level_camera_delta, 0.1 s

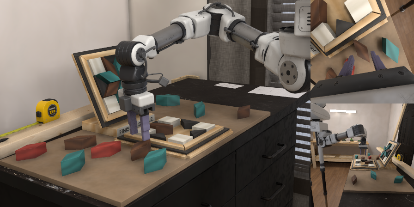R -57 375 1124, 5 100 8, 57 3 -82, 50. Base. Camera 460, -1 25 97, 100 4 0

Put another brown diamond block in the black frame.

R501509500500500500500
